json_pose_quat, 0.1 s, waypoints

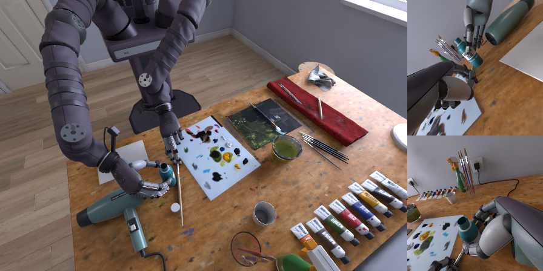R 828 -210 71, 5 78 -63, 100 -7 0, 38, tips 15 13 140, 21 66 141, 4 66 141, -12 60 136, -27 62 121. L 703 -144 -12, 37 0 -93, -91 19 -36, 10, tips 35 -88 105, 21 -110 141, 2 -117 146, -9 -29 61, -22 -30 56. Camera 1102 -213 600, -53 27 -80, 47 88 -1
{"right": {"position": [0.828, -0.210, 0.071], "rotation": [0.296, -0.660, -0.614, -0.315], "gripper": 0.038, "thumb": [0.015, 0.013, 0.140], "index": [0.021, 0.066, 0.141], "middle": [0.004, 0.066, 0.141], "ring": [-0.012, 0.060, 0.136], "little": [-0.027, 0.062, 0.121]}, "left": {"position": [0.703, -0.144, -0.012], "rotation": [0.146, -0.625, 0.757, -0.120], "gripper": 0.010, "thumb": [0.035, -0.088, 0.105], "index": [0.021, -0.110, 0.141], "middle": [0.002, -0.117, 0.146], "ring": [-0.009, -0.029, 0.061], "little": [-0.022, -0.030, 0.056]}}

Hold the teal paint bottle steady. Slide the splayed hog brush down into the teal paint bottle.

{"right": {"gripper": 0.023, "thumb": [0.015, 0.016, 0.140], "index": [0.021, 0.063, 0.140], "middle": [0.004, 0.067, 0.140], "ring": [-0.012, 0.061, 0.136], "little": [-0.027, 0.064, 0.121]}, "left": {"position": [0.699, -0.146, -0.012], "rotation": [0.144, -0.624, 0.759, -0.118], "gripper": 0.008, "thumb": [0.035, -0.088, 0.106], "index": [0.022, -0.109, 0.140], "middle": [0.003, -0.115, 0.146]}}
